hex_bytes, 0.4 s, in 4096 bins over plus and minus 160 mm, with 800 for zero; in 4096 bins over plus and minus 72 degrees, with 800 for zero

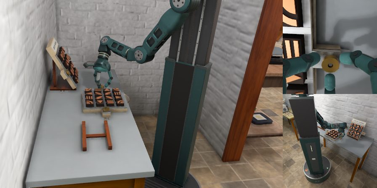R -179 587 1401, 0 100 0, 24 0 97, 37, tips 0 -26 152, 23 13 152, -23 13 152. Base. Camera 637, 4 41 91, 100 -9 0

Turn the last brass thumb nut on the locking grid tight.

8027FC81C800800800D0B8008398027D77E78018327E2801800800800
